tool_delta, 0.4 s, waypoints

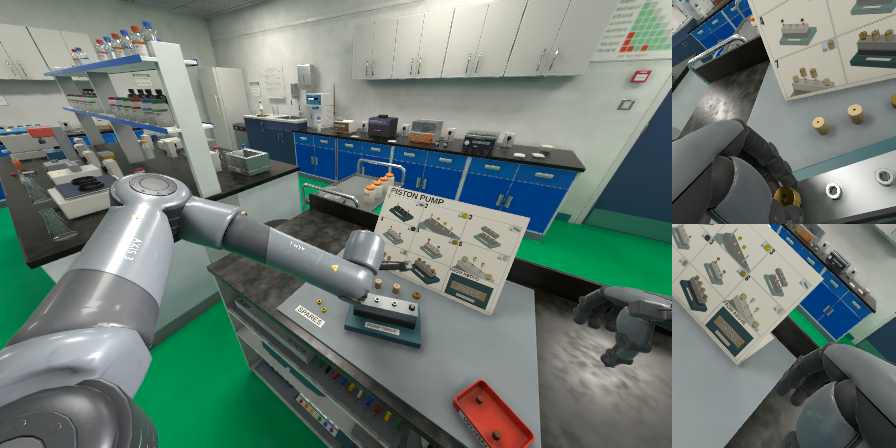R 444 360 223, 0 100 0, 40 0 92, 57, tips 17 10 124, 27 83 125, 6 84 125, -16 84 121. L 71 475 427, 2 99 -11, 3 -11 -99, 14, tips 17 -30 123, 25 -60 124, 6 -61 124, -13 -42 57. Base. Camera 584, 0 52 85, 100 0 0

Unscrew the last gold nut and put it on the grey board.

R500499500500500500500t500500500i500500500m500500500r500500500 L496500500500510401486t502486496i499509497m500509497r500501500 B500500500
